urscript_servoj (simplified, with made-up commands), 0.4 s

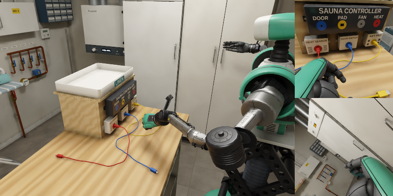R joints -38 29 83 132 -85 46 -110, 310 -507 1282, 85 53 -2, 53 -85 -2, 96, tips 15 -12 123, 21 106 124, 4 106 125, -13 107 122, -28 104 102. L joints 38 72 -55 114 52 -29 75, 496 197 957, 12 -62 -77, -98 -19 0, 20, tips 15 -22 124, 15 -71 125, 6 -44 74, -10 -40 66, -21 -39 60. Torso joints 328. Base. Camera 58 1008 1540, 46 -78 -43, -86 -51 1
right: servoj([-0.6573, 0.5137, 1.4481, 2.3036, -1.4903, 0.8101, -1.9265])
right: rq_move(0)
right: set_thumb([0.015, -0.012, 0.123])
right: set_index([0.021, 0.106, 0.124])
right: set_middle([0.004, 0.106, 0.125])
right: set_ring([-0.013, 0.107, 0.122])
right: set_little([-0.028, 0.104, 0.102])
left: servoj([0.6561, 1.2583, -0.9588, 1.9981, 0.9041, -0.5116, 1.3037])
left: rq_move(202)
left: set_thumb([0.015, -0.022, 0.124])
left: set_index([0.015, -0.071, 0.125])
left: set_middle([0.006, -0.044, 0.074])
left: set_ring([-0.010, -0.040, 0.066])
left: set_little([-0.021, -0.039, 0.060])
set_torso([0.328])
set_base([0.000, 0.000, 0.0000])

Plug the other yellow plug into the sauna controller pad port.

right: servoj([-0.6611, 0.5147, 1.4492, 2.3168, -1.5013, 0.8066, -1.9112])
left: servoj([0.6567, 1.2626, -0.9618, 1.9899, 0.9212, -0.5005, 1.2891])
left: rq_move(201)
left: set_middle([0.006, -0.043, 0.074])
set_base([-0.011, -0.051, -0.0022])
